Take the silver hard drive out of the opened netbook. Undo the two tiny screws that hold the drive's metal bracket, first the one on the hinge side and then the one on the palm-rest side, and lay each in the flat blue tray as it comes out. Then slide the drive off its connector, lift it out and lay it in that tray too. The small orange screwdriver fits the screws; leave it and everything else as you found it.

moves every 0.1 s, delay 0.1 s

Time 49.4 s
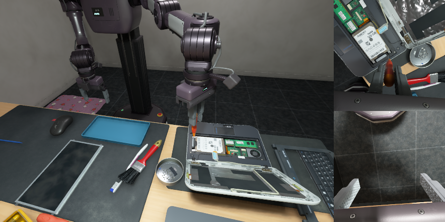C538 R409616420500600500597500478110e374581501 L520582340502600493427497431017e501524431

L498498503
hold
hold
L498503503
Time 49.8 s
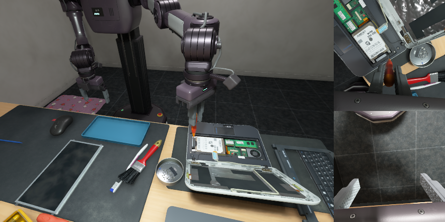C538 R409616420500600500597500478110e374581501 L520582340502600494427497432017e501524430

L498506503500496500500e497507501
L498504503499476501500e495516502
L498501503499453503500e493518503
L499501503498443504500
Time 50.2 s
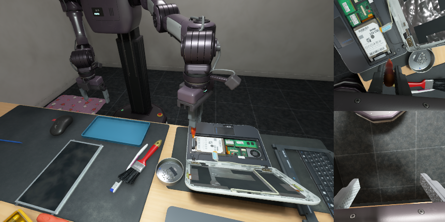C538 R409615420500600500597500478110e374581501 L520584340502600493447496416017e500527431

L498501503498441504500
L498501503499441504500
L498501502499441504500
L498501502499441504500
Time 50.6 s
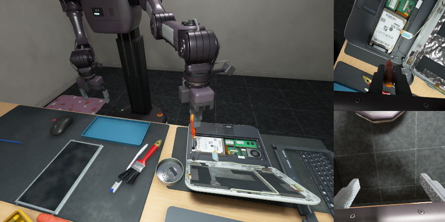C538 R409616420500600500597500478110e374581501 L520584340502600493532493406017e497534432

L498501503498440504500
L498501503498441504500
L498501502499441504500
L499501502499441505500
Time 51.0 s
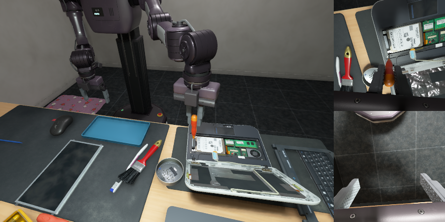C538 R409616420500600500597500478110e374581501 L520584340502600493594495466017e493534431

L499501502498441505500
L498501502498440504500
L498501503499441504500e498485496
L499500503499441504500e500495499
